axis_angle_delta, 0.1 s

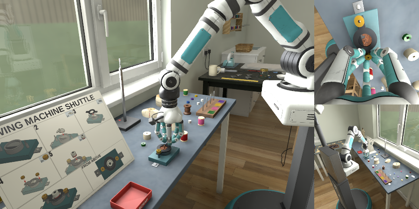R 553 179 54, 0 0 -100, 8 -100 0, 22, tips 0 -19 146, 21 2 146, 13 16 147, -11 14 146, -12 -5 143. Base. Camera 432 965 506, 20 -92 -35, -98 -20 -3

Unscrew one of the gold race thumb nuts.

position: 0.5 -0.2 -0.3; rotation: 0.00 0.00 -1.00 27.0; gripper: 2.0; thumb: 0.0 -0.1 0.0; index: 0.1 1.0 -0.2; middle: -0.4 -0.1 -0.2; ring: 0.0 0.0 0.0; little: -0.1 0.0 0.1
base: 0.1 0.0 -0.1
